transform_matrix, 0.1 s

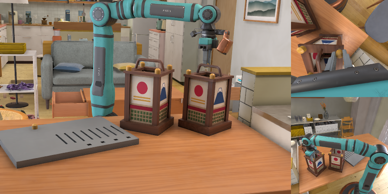R 485 334 279, 0 0 -100, -53 85 0, 21. Camera 1846 -696 519, -86 45 -24, 46 89 3
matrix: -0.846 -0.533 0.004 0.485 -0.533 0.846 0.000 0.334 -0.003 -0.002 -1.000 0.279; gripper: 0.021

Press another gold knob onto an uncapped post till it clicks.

matrix: -0.846 -0.533 0.005 0.486 -0.533 0.846 0.001 0.333 -0.005 -0.002 -1.000 0.277; gripper: 0.000
